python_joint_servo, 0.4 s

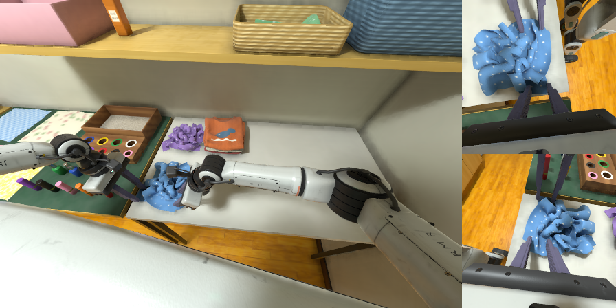R joints 62 -7 -97 81 -112 49 -10, 313 254 819, -8 55 -83, 99 14 0, 38. L joints 95 96 -126 115 -92 57 -65, 294 415 814, 2 -20 -98, -99 -14 1, 41. Torso joints 399. Base. Head 14 52. Camera 143 18 1361, 60 15 -79, 24 -97 0
right.servo_j([1.087, -0.117, -1.688, 1.412, -1.949, 0.862, -0.169])
right.gripper.move(0.038)
left.servo_j([1.659, 1.667, -2.197, 1.999, -1.608, 0.999, -1.143])
left.gripper.move(0.041)
torso.move(0.399)
base.move(0.000, 0.000, 0.000)
head.move(0.245, 0.906)

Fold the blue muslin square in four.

right.servo_j([1.068, -0.121, -1.700, 1.386, -1.954, 0.843, -0.185])
left.servo_j([1.643, 1.643, -2.212, 1.976, -1.605, 0.963, -1.145])
